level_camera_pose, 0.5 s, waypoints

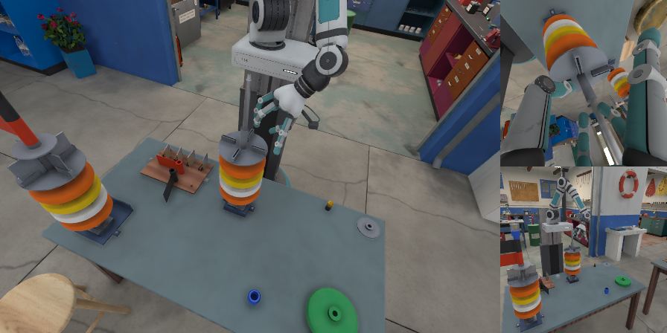R 82 447 587, -57 82 0, -82 -57 3, 50, tips 0 -33 146, 108 -35 134, 19 27 146, -19 26 147, -111 -36 131. Base. Camera 913, 6 74 67, 100 -8 0
R521612397443582500418443503050t500500500i500500500m500500500r500500500l500500500 B500500500

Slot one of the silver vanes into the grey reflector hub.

R521612397443582501418443503049i505498495l498499498 B499500500
